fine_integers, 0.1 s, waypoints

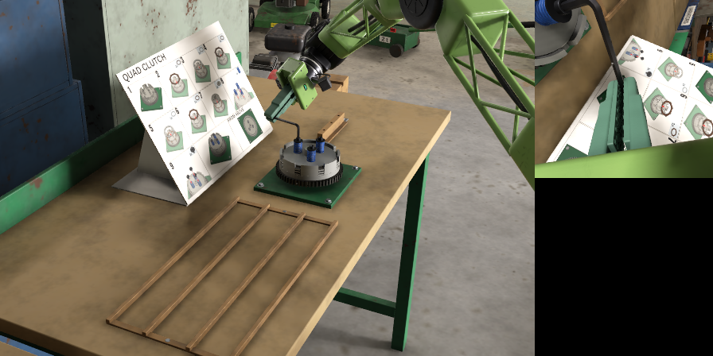R 1013 56 122, -23 82 -52, -19 49 85, 4. Base. Camera -248 809 765, 76 -45 -47, -51 -86 1
101277,5638,12200,4293,-26176,-14793,387,0,0,0

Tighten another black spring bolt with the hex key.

102056,4012,12200,1986,-27292,-15243,1,-1,-9,-1
